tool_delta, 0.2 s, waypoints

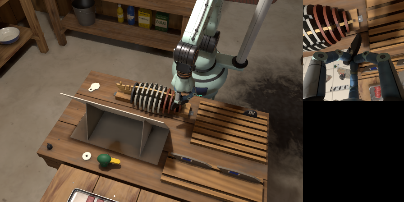R 146 851 709, 4 100 -2, 50 -3 -87, 5, tips 0 -14 132, 7 6 131, -7 6 131. Base. Camera 1882, 1 77 63, 100 -2 0

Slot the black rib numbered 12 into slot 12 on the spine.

R460450490501499475495t500510494i496493495m501493497 B500500500
